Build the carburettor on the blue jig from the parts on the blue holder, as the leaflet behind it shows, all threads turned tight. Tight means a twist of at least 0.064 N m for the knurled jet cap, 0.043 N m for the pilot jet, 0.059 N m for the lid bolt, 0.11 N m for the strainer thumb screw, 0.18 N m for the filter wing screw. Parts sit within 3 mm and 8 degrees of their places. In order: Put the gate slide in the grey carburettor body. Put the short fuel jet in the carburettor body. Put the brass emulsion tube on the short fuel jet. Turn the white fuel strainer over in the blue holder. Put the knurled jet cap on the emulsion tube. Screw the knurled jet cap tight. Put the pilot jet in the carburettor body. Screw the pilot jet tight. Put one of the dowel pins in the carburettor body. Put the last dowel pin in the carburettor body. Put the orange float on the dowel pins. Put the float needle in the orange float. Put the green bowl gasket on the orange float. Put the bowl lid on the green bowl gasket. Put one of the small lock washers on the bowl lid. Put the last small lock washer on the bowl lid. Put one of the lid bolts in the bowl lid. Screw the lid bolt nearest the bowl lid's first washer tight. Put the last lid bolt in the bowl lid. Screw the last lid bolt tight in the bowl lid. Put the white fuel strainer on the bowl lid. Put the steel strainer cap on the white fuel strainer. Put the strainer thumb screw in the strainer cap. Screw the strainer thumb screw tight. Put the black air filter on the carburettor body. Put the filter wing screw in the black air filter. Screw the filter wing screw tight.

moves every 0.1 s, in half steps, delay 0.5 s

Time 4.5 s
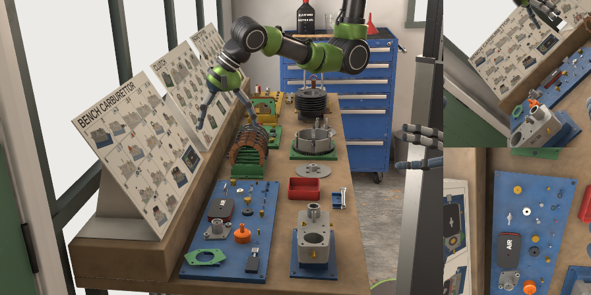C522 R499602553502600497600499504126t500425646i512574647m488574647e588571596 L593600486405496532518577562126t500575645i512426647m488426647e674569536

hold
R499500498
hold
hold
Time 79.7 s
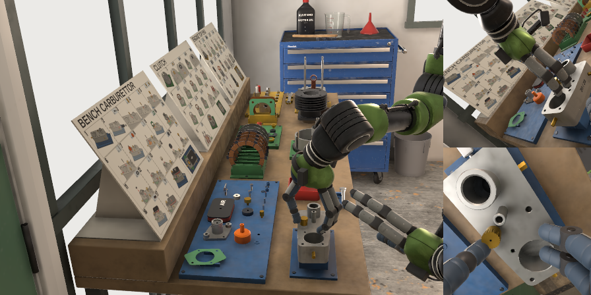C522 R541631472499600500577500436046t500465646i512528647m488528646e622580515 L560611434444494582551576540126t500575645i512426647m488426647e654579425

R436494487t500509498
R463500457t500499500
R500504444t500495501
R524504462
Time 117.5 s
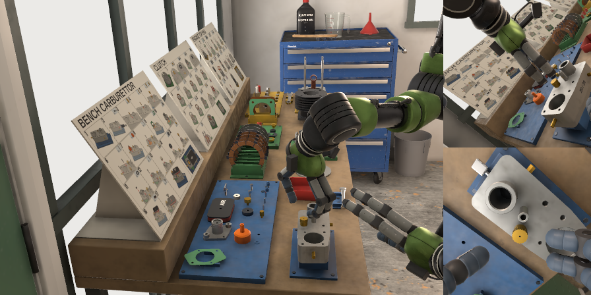C522 R538626477497600504557505418045t500469633i512531633m488531633e618579512 L560610435444494583551576540126t500575645i512426647m488426647e654579426

R502510501i500497502m500497502
R502520501
R502526501t500501500i500499500m500499500
R502528499t500505498i500497499m500497499
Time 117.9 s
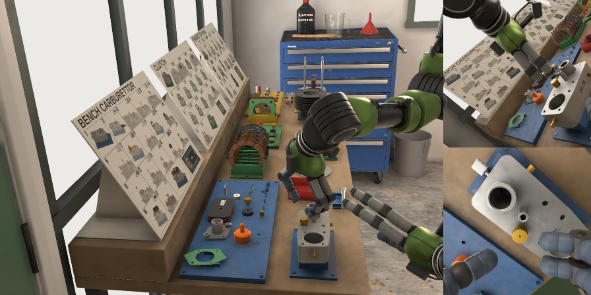C522 R538626477497600504557505418030t500477626i512525629m488525629e618579512 L560610435444494583551576540126t500575645i512426647m488426647e654579426

R502526501t500502500i500499500m500499500
R502520501t500504498i500497499m500497499
R502516501t500498501i500500501m500500501
R501512502
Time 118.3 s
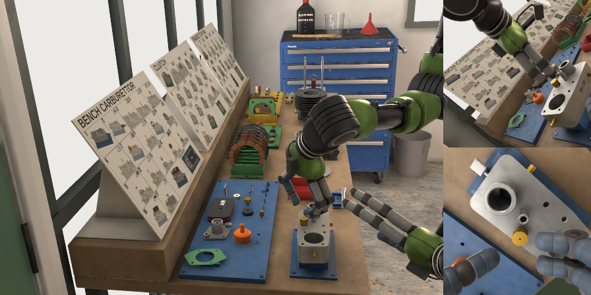C522 R538628477497600504557505418028t500477629i512522630m488522631e618579512 L560610435444494583551576540126t500575645i512426647m488426647e654579426

hold
hold
R502500499
Rt500505501i500495500m500495500
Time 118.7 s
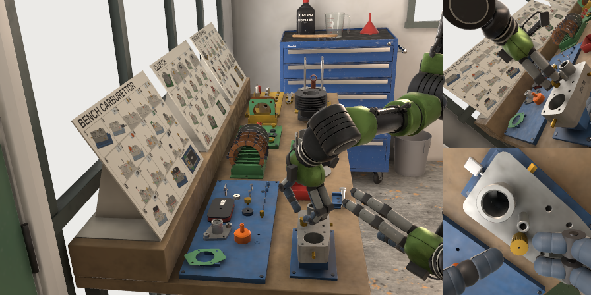C522 R538632477497600504557505418023t500480628i512520630m488520630e618579512 L560610435444494583551576540126t500575645i512426647m488426647e654579426

hold
Rt500505500i500495500m500494500
Rt500506500i500495500m500494500
Rt500506500i500495500m500494500
Rt500505500i500495500m500494500
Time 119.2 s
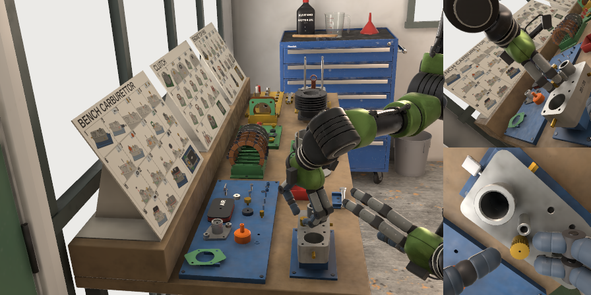C522 R537633477497600504557505418026t500478629i512521631m488521631e618579512 L560610435444494583551576540126t500575645i512426647m488426647e654579426

Rt500505500i500495500m500494500
Rt500506500i500495500m500494500
Rt500500499i500499500m500494500
Rt500503498i500498499m500497498
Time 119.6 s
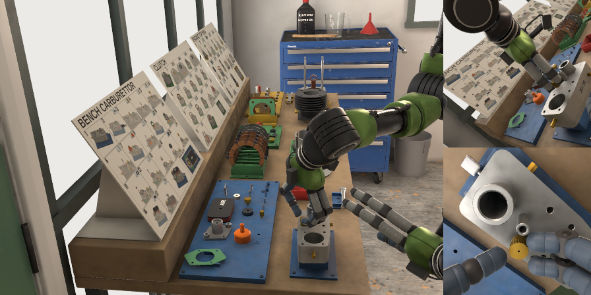C522 R538633477497600504557505418013t500485630i512515631m488514631e618579512 L560610435444494583551576540126t500575645i512426647m488426647e654579426

R502502501500502500500t500504496i500496497m500496496
R501500504500514500500t500506497i500495497m500496496
R501500504500526500500
R503500503500538500500t500506497i500494497m500494497
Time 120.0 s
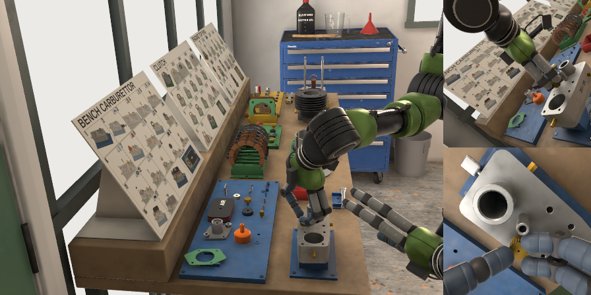C522 R538633477497600504557505418004t500489630i512512631m488510632e618579512 L560610435444494583551576540126t500575645i512426647m488426647e654579426

R502500501500542500500t500506497m500493496
R502500501500544500500i500493497
R502500501500544500500t500507496m500492495
R501500502500544500500
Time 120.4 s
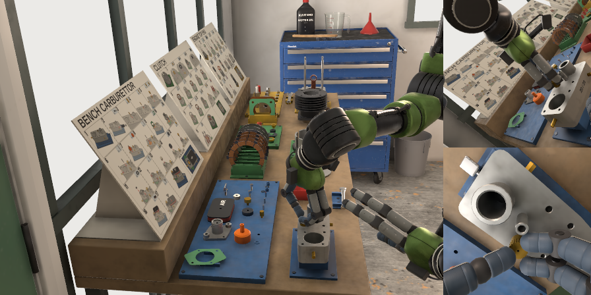C522 R538633477497600504555505416003t500490629i512511631m488509631e618579512 L560610435444494582551576540126t500575645i512426647m488426647e654579425

R501500502500542500500t500508495i500494496m500490495
R501500502500530500500
Rt500509495m500488494
hold
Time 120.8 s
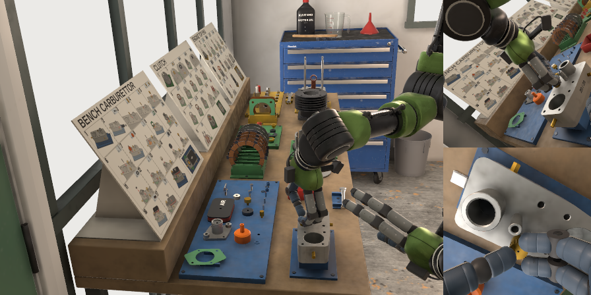C522 R538633477498600505535505407003t500490629i512510631m488510632e615578510 L560610435444494583551576540126t500575645i512426647m488426647e654579425

Rt500510494i500494495m500487493
hold
Rt500511493i500493495m500486493
Rt500508495i500495496m500490495
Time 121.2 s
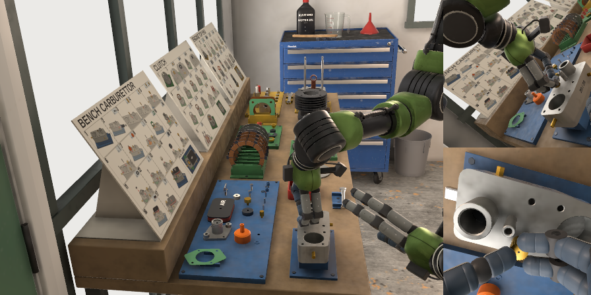C522 R538633477499600505516505401003t500491629i512509631m488512632e611577507 L560610435444494583551576540126t500575645i512426647m488426647e654579425

Rt500502499i500499499m500497499
Rt500499500i500501500m500501500
Rt500497500i500503500m500502500
Rt500496500i500504500m500504500
Rt500494500i500507500m500505500
Rt500490501i500514500m500509500
Ri500514499m500507499
Ri500507500m500504499
Rt500497500i500501500
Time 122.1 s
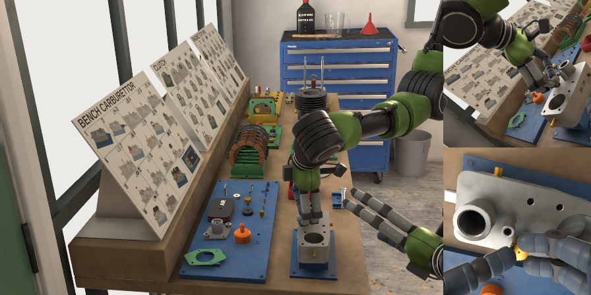C522 R538633477500600505514505401004t500490628i512509631m488512632e611576507 L560610435444494583551576540126t500575645i512426647m488426647e654579425

R502496501
R502492501
R501484502i500499500
R500478506500494500500
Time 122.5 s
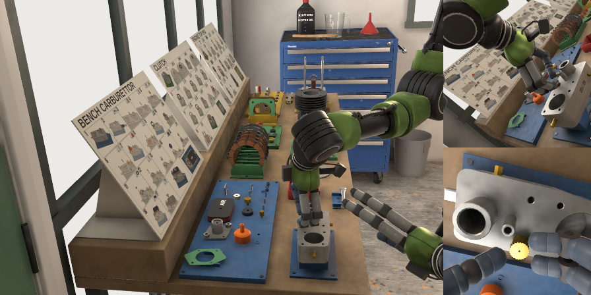C522 R538633477500600505514505401022t500481629i512520631m488520632e611576507 L560610435444494583551576540126t500575645i512426647m488426647e654579426

R497474511498486501500
R496472514498476499500
R494472516498466499500
R492474517498462499500
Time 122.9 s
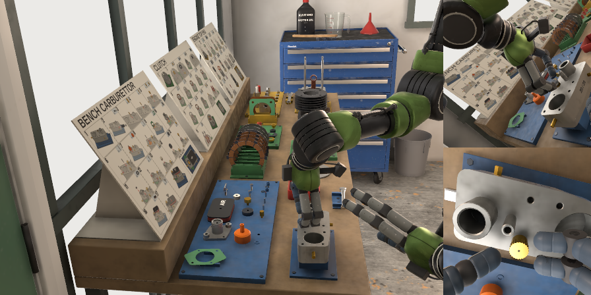C522 R538633477500600505514505401026t500478629i512522631m488521631e611576507 L560610435444494583551576540126t500575645i512426647m488426647e654579426

R493474519496458499500
R493476519496458499500
R493476519496458499500
R491476519498458499500
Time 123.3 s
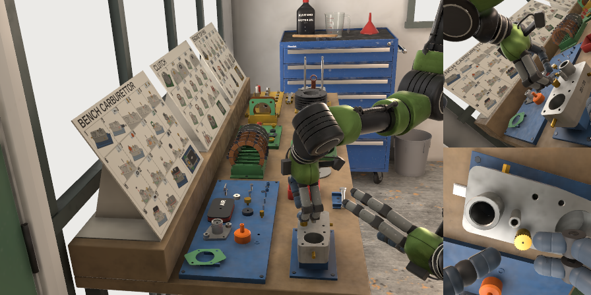C522 R537630478499600504520504402026t500478629i512521631m488521631e612577508 L560610435444494583551576540126t500575645i512426647m488426647e654579426

R491478519498460499500
R490480517498466501500
R492486517498474501500
hold
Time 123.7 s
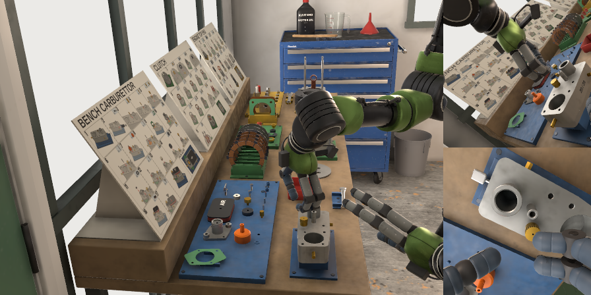C522 R536626481500600502540502408026t500478629i512521631m488521631e615578511 L560610435444494583551576540126t500575645i512426647m488426647e654579426

hold
hold
hold
hold
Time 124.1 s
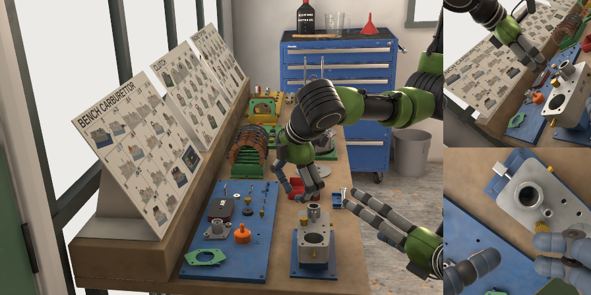C522 R534622483500600501559500419026t500478629i512521631m488521631e617579513 L560610435444494583551576540126t500575645i512426647m488426647e654579425

hold
hold
R502500501
hold
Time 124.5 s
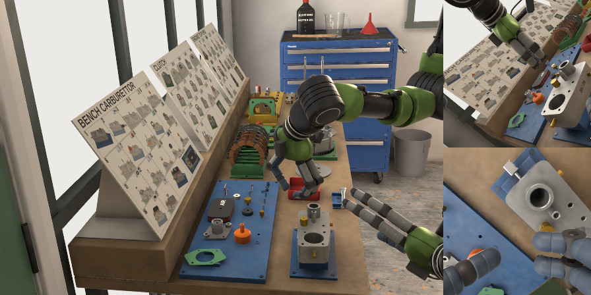C522 R533621485500600500564500423026t500478629i512521631m488521631e618579514 L560610435444494583551576540126t500575645i512426647m488426647e654579426

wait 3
Rt500492508i500507507m500507507
Rt500475516i500524515m500524515
Rt500457516i500537516m500537516
Rt500457509i500541510m500541510
hold
Rt500486498m500515499
Rt500495498i500508498m500509498
Rt500497500i500505499
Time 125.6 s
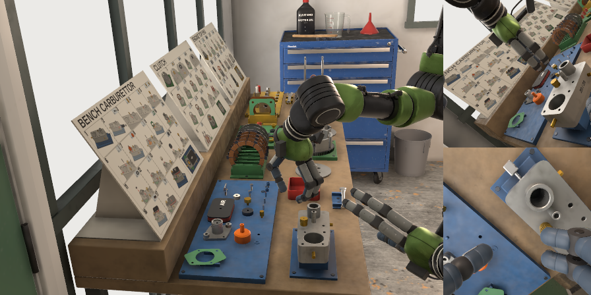C522 R533622485500600500564500423054t500463641i512534642m488534642e618579515 L560610435444494583551576540126t500575645i512426647m488426647e654579426

Rt500505500i500497499m500497499
R499494504498498501500t500513500i500489500m500489500
R497490511500496500500t500511500m500488500
R492490517500492500500t500510499i500490499m500489499
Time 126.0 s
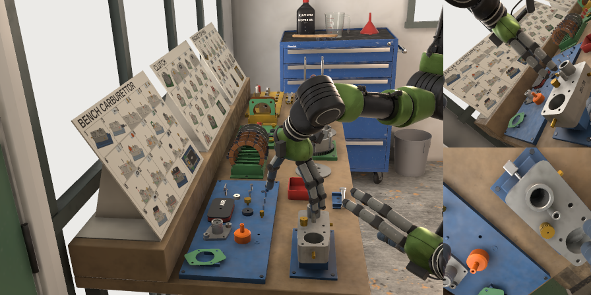C522 R533622485500600500564500423125t500427646i512569648m488569648e618579515 L560610435444494583551576540126t500575645i512426647m488426647e654579426

R490496522500486500500t500511500i500490500m500489500
R488502522500484500500t500511500i500489500m500489500
R490506524500482500500t500511500i500488500m500488500
R490508522500482500500t500511500i500489500m500488500
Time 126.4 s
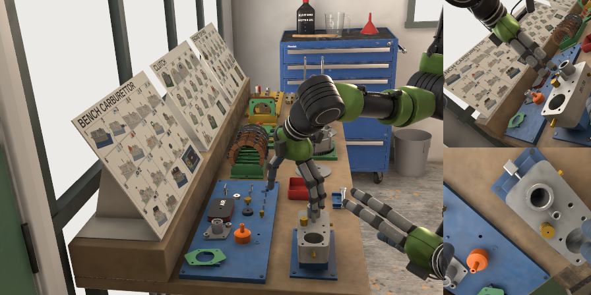C522 R533621485500600500564500423114t500434646i512564647m488565647e618579515 L560610435444494583551576540126t500575645i512426647m488426647e654579426

R491510519500480500500t500511500i500489500m500488500
R491510519500480500500t500511500i500488500m500488500
R491510519501480502500t500511500i500488500m500488500
R491510519499482502500t500512500i500488500m500488500
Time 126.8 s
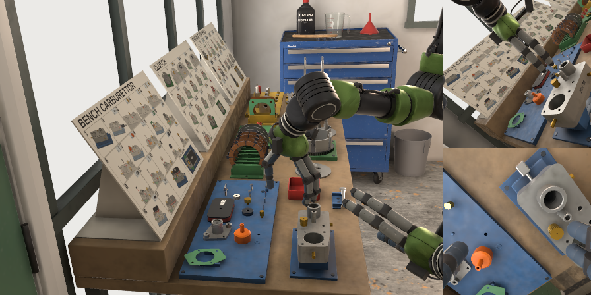C522 R531621488500600500570500429086t500448646i512551647m488550647e618579516 L560610435444494583551576540126t500575645i512426647m488426647e654579426

R491510519499482502500t500512500i500488500m500488500
R490510517500482500500t500512500i500488500m500488500
R490512517500482500500t500513500i500487500m500488500
R490512517500480500500t500503499i500497499m500498499
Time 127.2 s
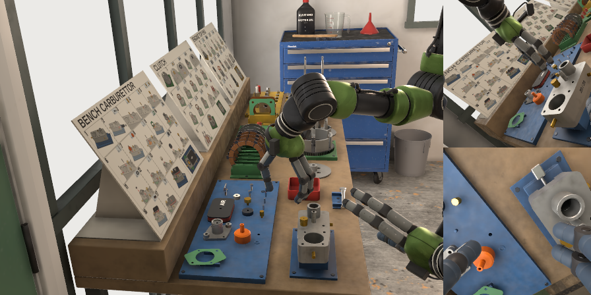C522 R529622491501600500577500436063t500459646i512539647m488538647e619580517 L560610435444494583551576540126t500575645i512426647m488426647e654579426

R491512519500480500500t500509497i500493498m500493498
R493512519500480500500t500503499i500498499m500498499
R493512519500482500500t500510498i500492499m500493499
R492514517501482502500t500513496i500489497m500490497
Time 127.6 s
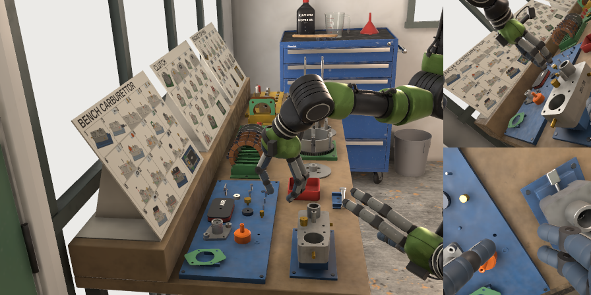C522 R528624494500600500583500444035t500473646i512525647m488524647e620580518 L560610435444494583551576540126t500575645i512426647m488426647e654579426

R491512519501482502500t500500501i500500501m500500501
R491514519499480502500t500504499i500496499m500496499
R490512517498480501500t500493503i500505502m500505502
R490514517500480500500
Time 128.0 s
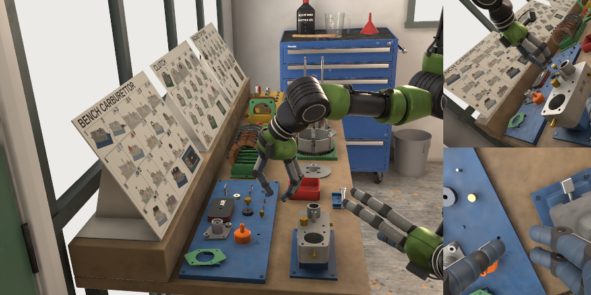C522 R526626496501600500588499453021t500481644i512519646m488519646e621580519 L560610435444494583551576540126t500575645i512426647m488426647e654579426

R489514520500482500500
R489516520500482500500m500502501
R489516520501482502500
R491516519501482502500
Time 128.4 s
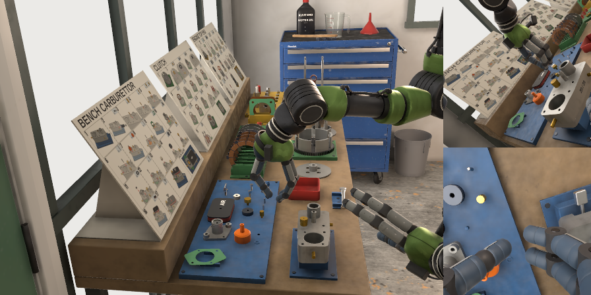C522 R524628499500600500592500462010t500487643i512514645m488514645e622580520 L560610435444494583551576540126t500575645i512426647m488426647e654579426

R491518519500480500500
R490520522500480500500
R488522524498482501500
R485526527498484501500
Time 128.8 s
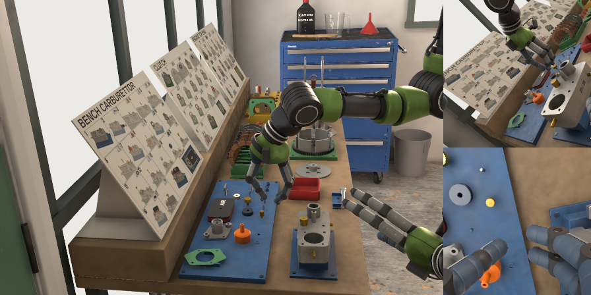C522 R522631502501600500596499471018t500482645i512517646m488517646e622580521 L560610435444494583551576540126t500575645i512426647m488426647e654579425

R485528527500486500500
R486528525500490500500
R490522517
R495514510
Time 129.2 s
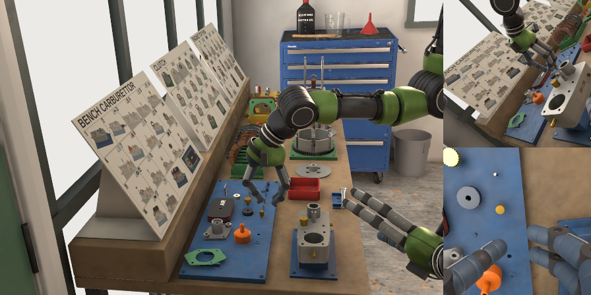C522 R521634505501600500598499482018t500482645i512517646m488518647e622580521 L560610435444494583551576540126t500575645i512426647m488426647e654579426

hold
hold
R502500501
hold
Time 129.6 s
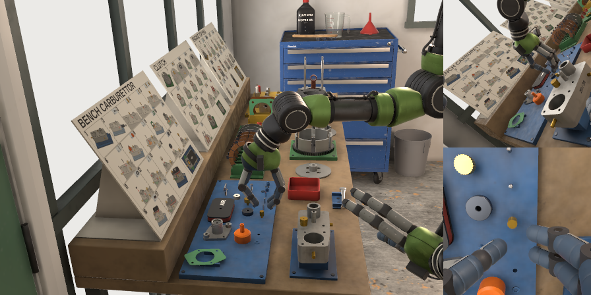C522 R518638509501600500599499489018t500482645i512517646m488518647e620580522 L560610435444494583551576540126t500575645i512426647m488426647e654579426

hold
R502510501
R502520501501500502500
R502530501
R504532499
R502526499
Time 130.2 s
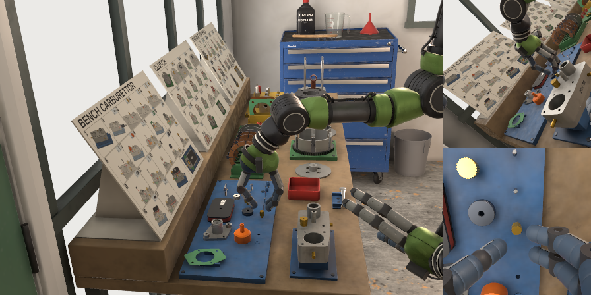C522 R517640510501600500599499489018t500482645i512517646m488518647e620580522 L560610435444494583551576540126t500575645i512426647m488426647e654579426

R502518499
hold
hold
hold
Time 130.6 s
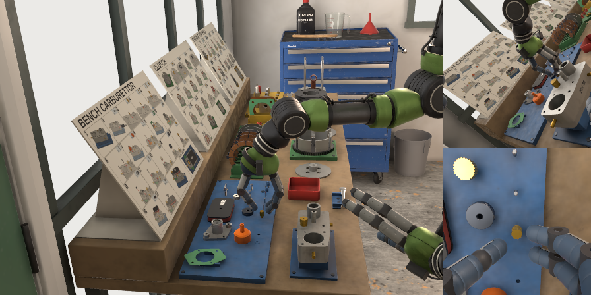C522 R518642510500600500599500489018t500482645i512517646m488518647e620580522 L560610435444494583551576540126t500575645i512426647m488426647e654579426

Rt500503500i500497500m500496500
R502500499t500504500i500496500m500495500
Rm500495500
Rt500504500i500496500m500495500
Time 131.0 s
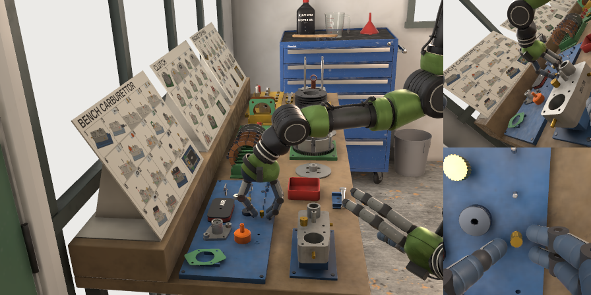C522 R518646510500600500599500489018t500482645i512517646m488518647e620580522 L560610435444494583551576540126t500575645i512426647m488426647e654579426

Rt500504500i500496500m500495500
Rt500504500i500496500m500495500
Rt500504500i500496500m500495500
Rt500499500i500501500m500495500
Rt500501499i500499499m500499499
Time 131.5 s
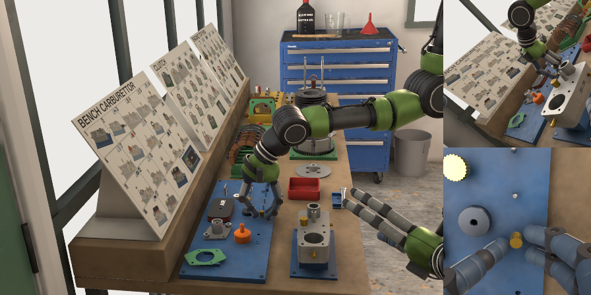C522 R518646510500600500599500489012t500485645i512514646m488514647e620580522 L560610435444494583551576540126t500575645i512426647m488426647e654579426

Rt500504498i500496498m500498498
Rt500508497i500493498m500496498
Rt500508497i500493498m500496498
R502498501
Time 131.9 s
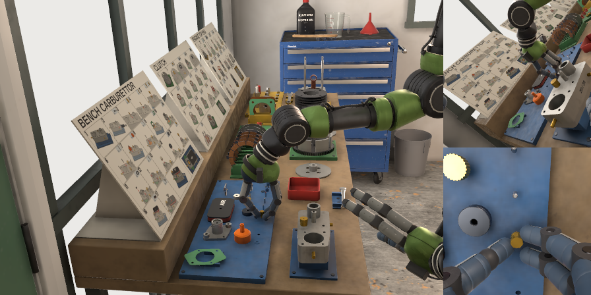C522 R518646510500600500599500489004t500489645i512511647m488509647e620580522 L560610435444494583551576540126t500575645i512426647m488426647e654579426

R502494501i500491497m500498499
R502486501t500505498
R502476499
R502470499
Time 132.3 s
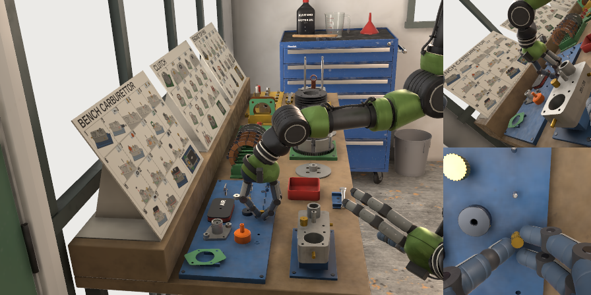C522 R518646510500600500599500489001t500490644i512511646m488505645e620580522 L560610435444494583551576540126t500575645i512426647m488426647e654579426

R502474499
hold
hold
hold
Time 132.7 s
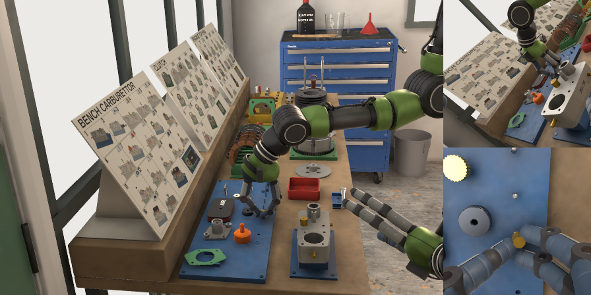C522 R518646510500600500599500489000t500492644i512511647m488503644e620580522 L560610435444494583551576540126t500575645i512426647m488426647e654579426

hold
R514484490500498500500
R527466480501496498500
R547446461501492498500
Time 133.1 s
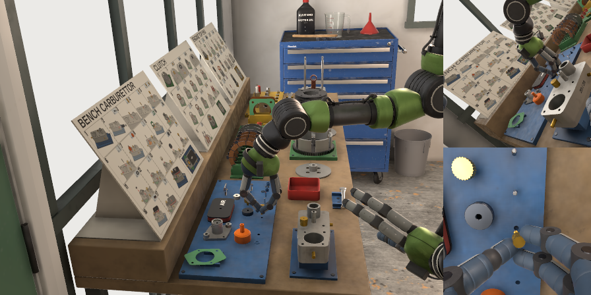C522 R518642510500600500599500489000t500492644i512511647m488503644e620580522 L560610435444494583551576540126t500575645i512426647m488426647e654579426

R564430448503488495500
R577426436504484493500
R582424431504480491500
R583428426504478491500t500504499i500490496
R584432422504478491500
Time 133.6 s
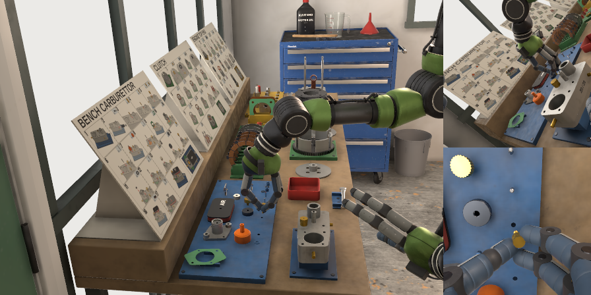C522 R520639508500600500600500490000t500492644i512511647m488503644e623580522 L560610435444494583551576540126t500575645i512426647m488426647e654579426

R584440415505478490500
R582454408505478490500
R570484403504482491500
R553516403502486491500
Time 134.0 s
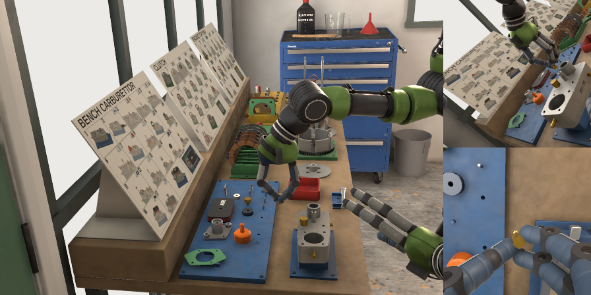C522 R531628499503600502600497499000t500492644i512511647m488503644e629581523 L560610435444494583551576540126t500575645i512426647m488426647e654579425

R530538425
R510546447
R500536473
hold
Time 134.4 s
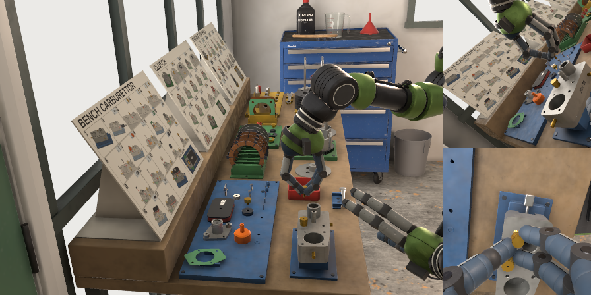C522 R542620488507600506599493509000t500491645i512511647m488503644e632581523 L560610435444494583551576540126t500575645i512426647m488426647e654579425

hold
hold
hold
hold
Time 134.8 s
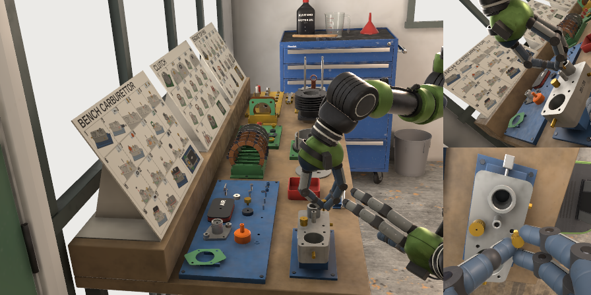C522 R548624475510599507598489515000t500491645i512511647m488502644e630581521 L560610435444494583551576540126t500575645i512426647m488426647e654579425

R502508499496500501500
R502514501494500502500
R502520501
R502518501
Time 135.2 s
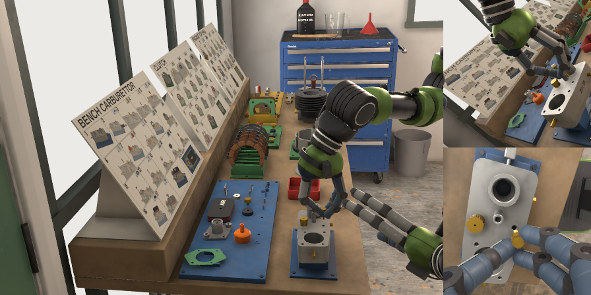C522 R548626473510599507598489515000t500491645i512511647m488502644e630581521 L560610435444494583551576540126t500575645i512426647m488426647e654579425

R502516499499500502500
R502514499
R502510499
hold
hold
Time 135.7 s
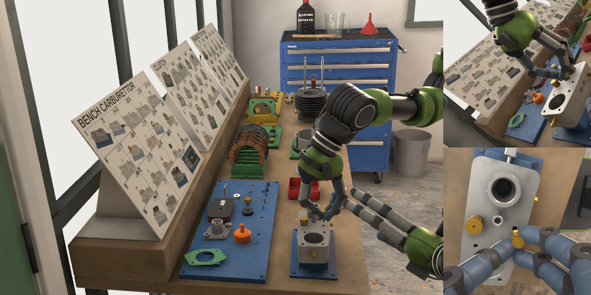C522 R548628473510599505598490515000t500491645i512511647m488502644e631581522 L560610435444494583551576540126t500575645i512426647m488426647e654579425

hold
hold
R502502501
R502504501
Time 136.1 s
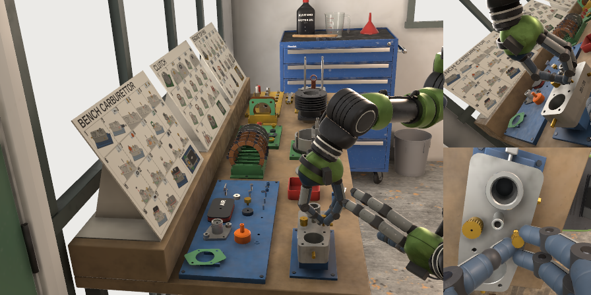C522 R548631473509600504598491515000t500491645i512511647m488502644e631581522 L560610435444494583551576540126t500575645i512426647m488426647e654579425

hold
R502504501t500504499i500493497m500499500
Rt500501500i500497499
Rt500499500i500501500m500501500
Rt500498500i500502500m500503500
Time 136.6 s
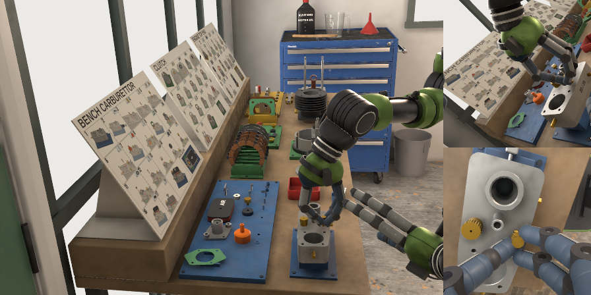C522 R548631473509600504598491515000t500491645i512511647m488502644e631581522 L560610435444494583551576540126t500575645i512426647m488426647e654579425

Rt500497500i500503500m500504500
Rt500496499i500504499m500505500
Rt500493500i500506500m500510502
Ri500504500m500511502
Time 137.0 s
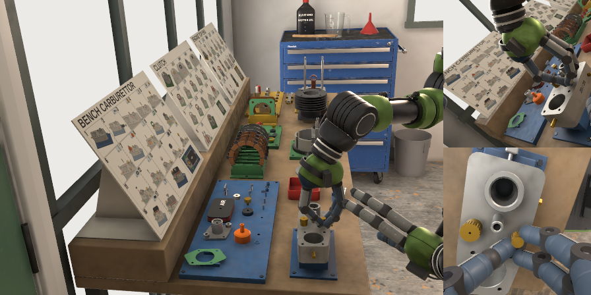C522 R548632473509600504598491515000t500490645i512511647m488502644e631581522 L560610435444494583551576540126t500575645i512426647m488426647e654579425

hold
hold
R502498499m500503501
R502492499
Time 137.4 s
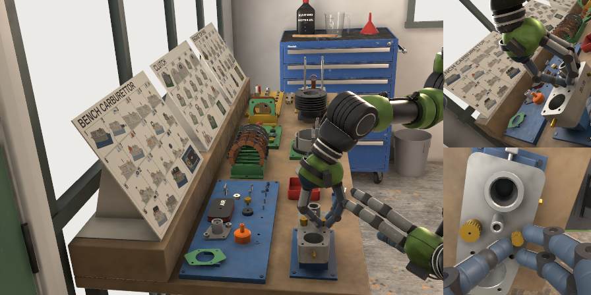C522 R548632473509600504598491515007t500487645i512514647m488506644e631581522 L560610435444494583551576540126t500575645i512426647m488426647e654579425

R504486499t500496500i500504500m500505500
R512480497497496505500t500489500i500511500m500511500
R519480494495492510500i500510500
R527486492494488514500
R529492492492488515500
